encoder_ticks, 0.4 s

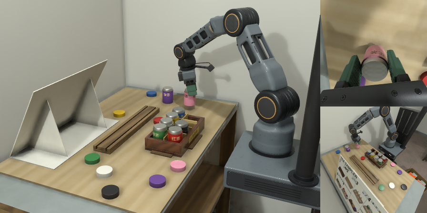R joints 29 30 94 -10 65 -44, 451 -247 899, -19 -7 -98, -34 94 0, 51. Torso joints 422. Base. Camera -54 1205 1444, 39 -84 -38, -91 -41 0
2374,2385,3118,1934,2782,1551,51,422,0,0,2048

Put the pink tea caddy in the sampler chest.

2294,2226,3206,1944,2852,1542,41,422,0,0,2048
